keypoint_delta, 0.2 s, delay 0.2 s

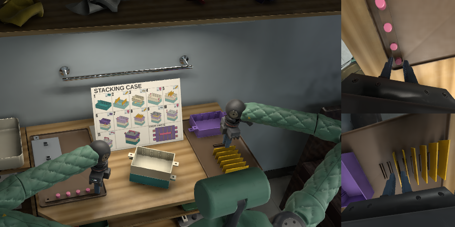R 418 1384 1490, 0 100 0, 33 0 -95, 16. L -136 1422 1202, 0 100 0, 16 0 99, 28. Camera 1455, 7 64 77, 99 -11 0

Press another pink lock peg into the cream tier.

R500500500 L499500500496501472505501527
